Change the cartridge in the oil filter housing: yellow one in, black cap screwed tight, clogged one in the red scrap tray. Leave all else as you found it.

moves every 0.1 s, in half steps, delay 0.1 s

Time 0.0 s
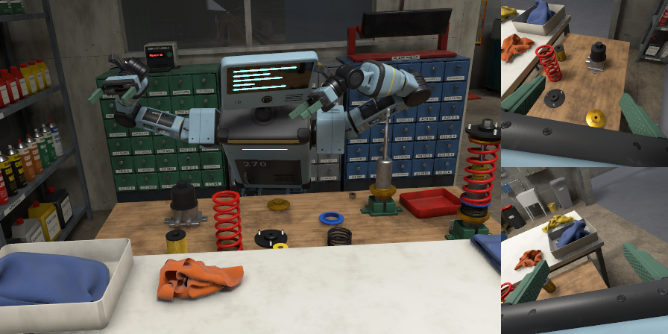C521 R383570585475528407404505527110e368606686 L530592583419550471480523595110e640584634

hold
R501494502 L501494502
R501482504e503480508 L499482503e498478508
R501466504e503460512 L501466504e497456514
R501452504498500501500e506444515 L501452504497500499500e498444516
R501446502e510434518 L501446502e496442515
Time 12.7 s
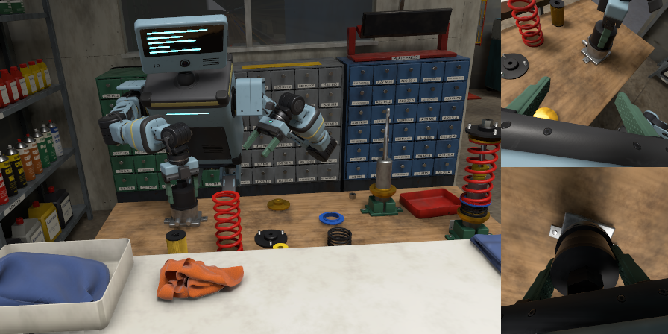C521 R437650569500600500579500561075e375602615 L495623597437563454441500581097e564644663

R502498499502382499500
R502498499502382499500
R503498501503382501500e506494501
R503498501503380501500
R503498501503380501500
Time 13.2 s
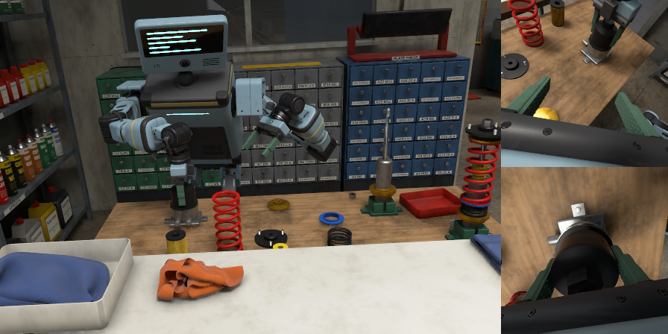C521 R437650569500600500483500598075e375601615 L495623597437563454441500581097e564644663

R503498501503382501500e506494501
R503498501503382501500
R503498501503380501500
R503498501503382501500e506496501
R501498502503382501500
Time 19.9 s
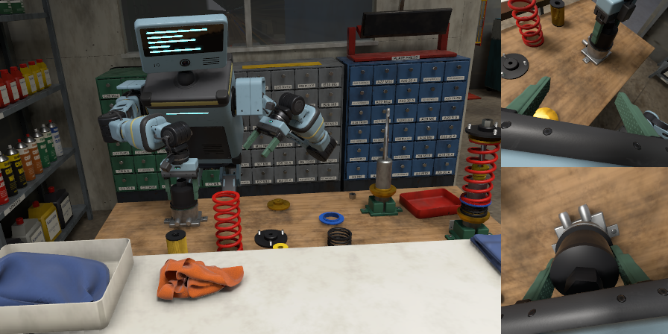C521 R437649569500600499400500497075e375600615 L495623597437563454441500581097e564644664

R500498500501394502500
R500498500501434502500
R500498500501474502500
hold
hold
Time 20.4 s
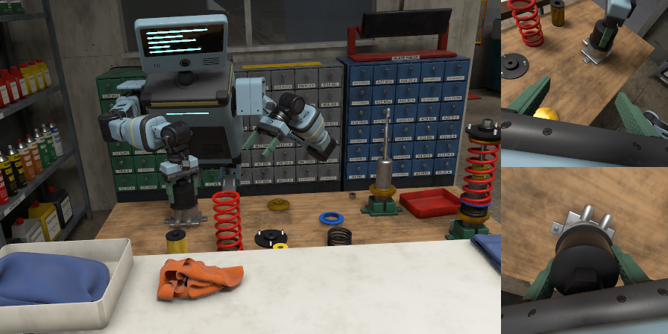C521 R437649569501600499420500440075e375599615 L495623597437563454441500581097e564644664

R500498500501500502518
hold
hold
hold
R500502500501508502500
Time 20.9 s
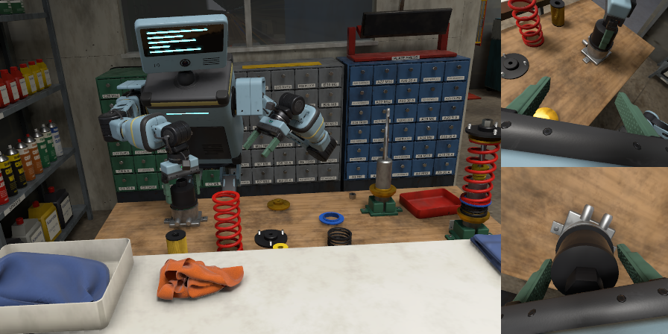C521 R437649569500600500420500439093e375599615 L495623597437563454441500581097e564644664

R500502500501546502500
R500500500498588501500
R500500500498610501500e500498500
R500500500500614500500
R500500500500614500500
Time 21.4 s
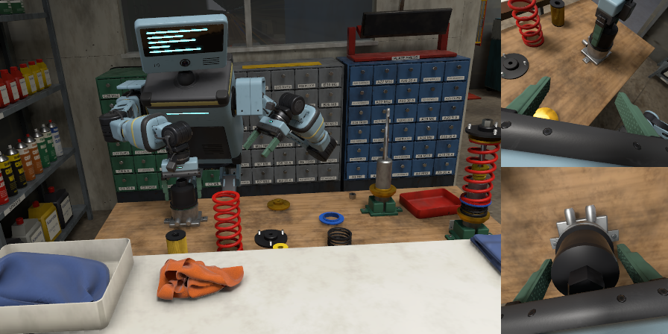C521 R437649569499600500400499500093e376600615 L495623597437563454441500581097e564644664

R500500500500614500500e502502499
R500500500501612502500
R500500500501612502500e498496501
R501502502498614501500
R498500501498614501500
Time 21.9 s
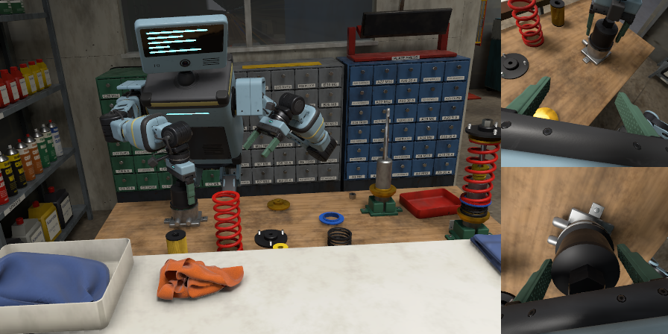C521 R437649569500600501441499581093e376600615 L495623597437563454441500581097e564644664

R500498500500612500500
R500500500501612502500e499500503
R500500500501612502500
R500500500500614500500
R500502500500614500500e497502499
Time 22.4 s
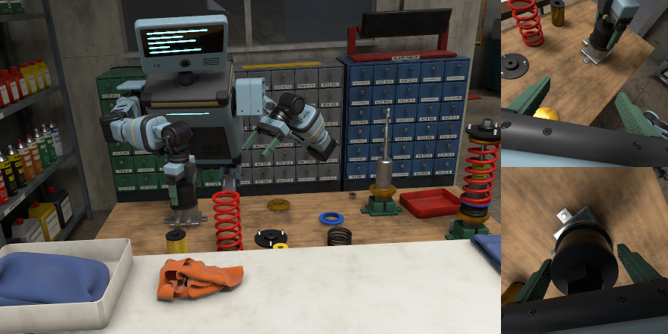C521 R437649569500600501549499587093e376600615 L495623597437563454441500581097e564644663

R500500500500614500500
R500498500498612501500
R500500500500612500500e502502499
R500500500500614500500
R500500500501614502500
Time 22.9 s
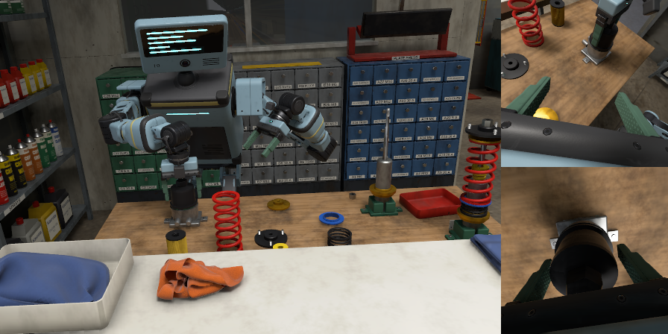C521 R437649569501600500600499500093e375601615 L495623597437563454441500581097e564644663

R500502500501614502500e498498501
R502500499498606501460
R500500500498566501460
R501500502500524500460
R502500499499504498460
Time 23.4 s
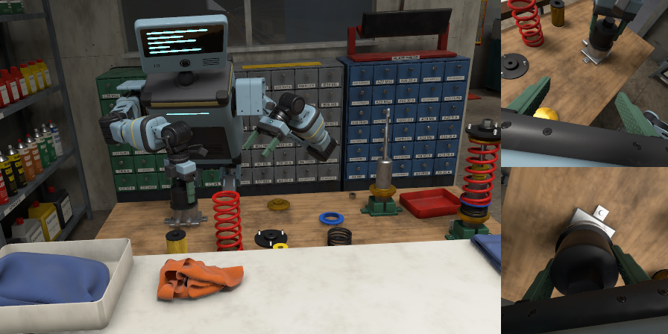C521 R437649569500600500568500427076e375601615 L495623597437563454441500581097e564644663

R502500499499492498490
R502500499501452497490
R502500499501410497490
R502500499499390498500
R502500499501388497500e500496500
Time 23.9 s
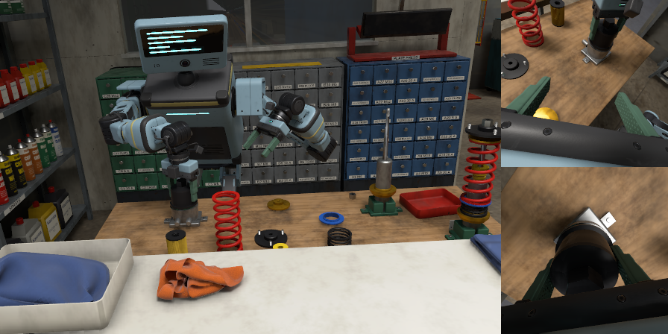C521 R437649569500600500588500453076e376602615 L495623597437563454441500581097e564644663

R502500499501386497500
R502500499501388497500
R502500499501388497500e497494499
R502500499502388496500
R502500499502386496500
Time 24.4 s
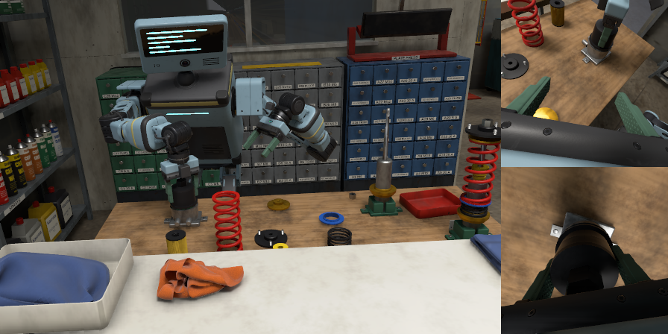C521 R437649569499600500579501561076e376600615 L495623597437563454441500581097e564644663

R502498499503386498500
R502498499503386498500e503496501
R502498499503388498500
R502498499503388498500
R500498500504386499500e504498499
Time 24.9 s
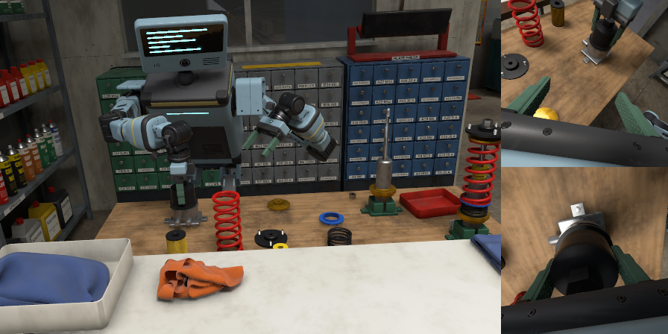C521 R437649569499600499487501599076e376600615 L495623597437563454441500581097e564644664

R500498500504386499500
R502498499504386499500e509494499
R502498499504388502500
R502498499502386503500
R502498499501386502500e509494499
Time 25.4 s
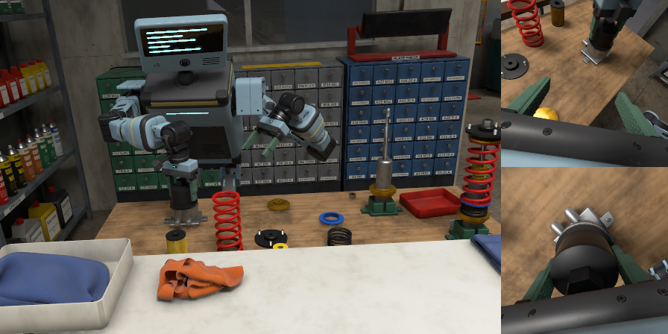C521 R437649569501600499407501538076e375600615 L495623597437563454441500581097e564644664

R502498499501388502500
R502498499501388502500
R502498499499394503500
R502500499498434501500
R502500499498474501500e500492500
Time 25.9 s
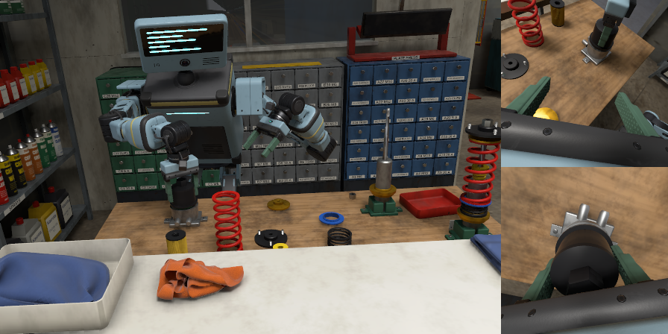C521 R437649569500600500414500449076e376600615 L495623597437563454441500581097e564644664

hold
hold
R502500499498502501517
hold
hold
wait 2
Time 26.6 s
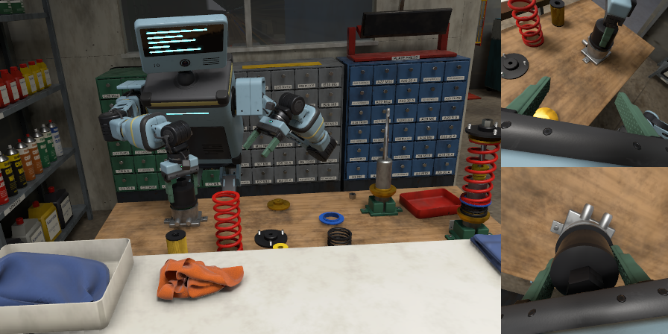C521 R437649569500600500420500439076e376599615 L495623597437563454441500581097e564644664

hold
R498500501500508500500
R498500501500546500500
R500500500500590500500
R500500500500610500500e503498498
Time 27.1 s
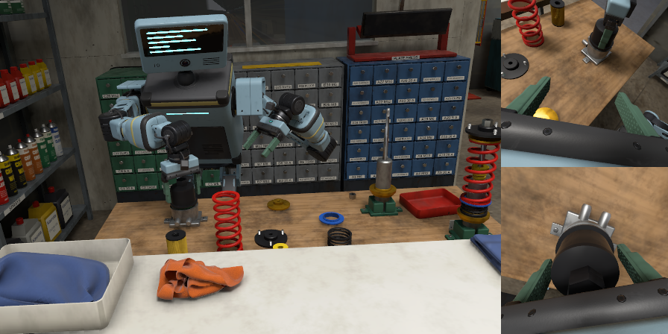C521 R437649569500600500417500445093e375599615 L495623597437563454441500581097e564644664

R500500500499612503500
R500500500499614503500
R500500500500614500500
R499500498500614500500e498500501
R498500501500614500500
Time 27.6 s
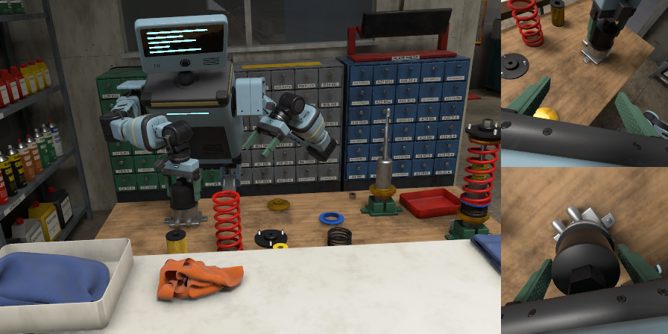C521 R437649569500600500414500550093e376600615 L495623597437563454441500581097e564644664

R501500502498612501500
R500502500501612502500e498500501
R500500500501614502500
R500498500500614500500
R500498500500612500500
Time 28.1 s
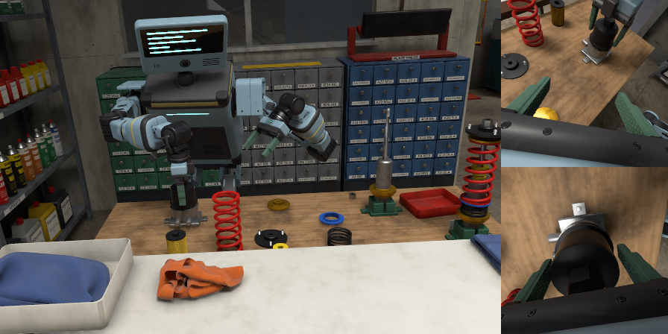C521 R437649569500600501501499600093e376600615 L495623597437563455441500581097e564645663

R500502500500614500500e502502499
R502502499500614500500
R500500500500614500500
R498500501501612502500e502500499
R500500500499612503500
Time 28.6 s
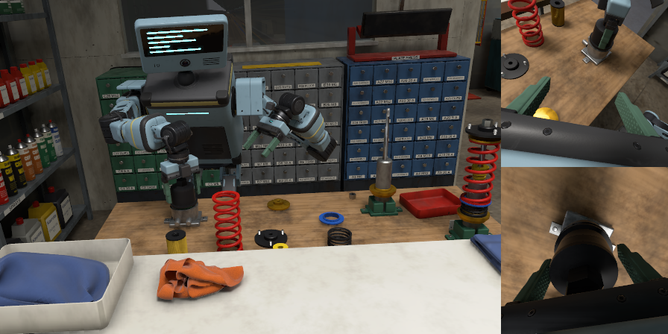C521 R437649569501600500587499549093e375601615 L495623597437563454441500581097e564644664

R502500499498612501500
R500500500500614500500e497500499
R500500500500614500500
R500498500500606500460
R500500500500568500460
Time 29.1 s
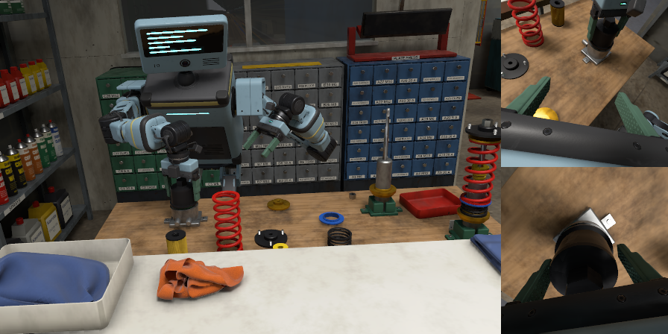C521 R437649569501600500586500449093e376601615 L495623597437563454441500581097e564644663

R500500500500526500460
R500500500500504500460
R502500499500490500490
R502500499500452500490e498490501
R502500499499412498490
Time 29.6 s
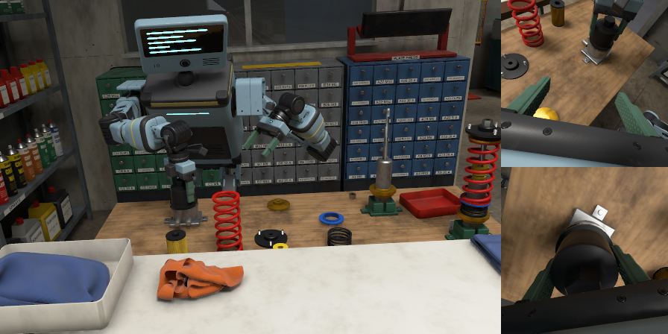C521 R437649569500600500569500427076e376602615 L495623597437563454441500581097e564644663

R502500499499390498500
R502500499501386497500
R502500499501386497500
R502500499501386497500e500494500
R502500499501386497500
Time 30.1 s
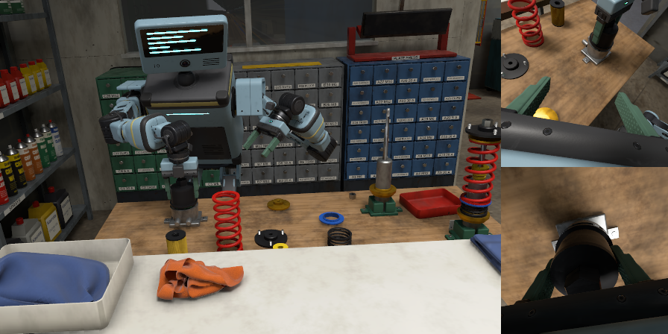C521 R437648569500600500600500502076e376601615 L495623597437563454441500581097e564644663

R502500499501388497500
R502500499501388497500
R502500499503386498500e503494501
R502500499503386498500
R502500499503386498500
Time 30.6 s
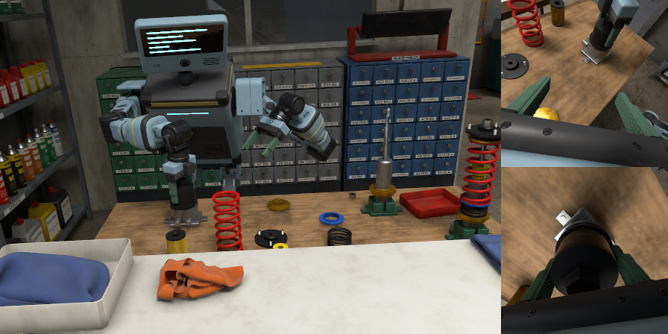C521 R437648569499600499539501592076e376600615 L495623597437563454441500581097e564644664

R500500500503386498500
R500500500503388498500e503498498
R500500500504388499500
R502500499504388499500
R502500499504386499500e504494499
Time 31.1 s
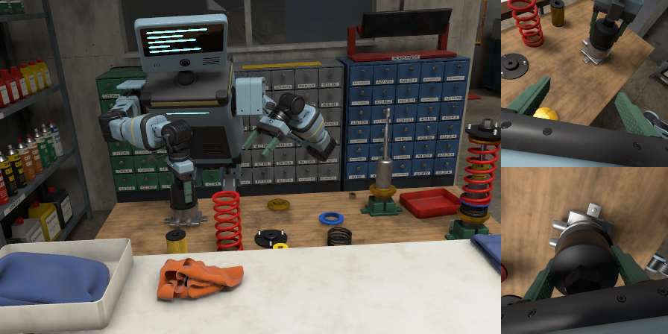C521 R437648569500600499440501580076e375599615 L495623597437563454441500581097e564644664

R502500499503386501500
R500500500501386502500
R502498499501386502500
R502494499501386502500e508490502
R500490500499394503500
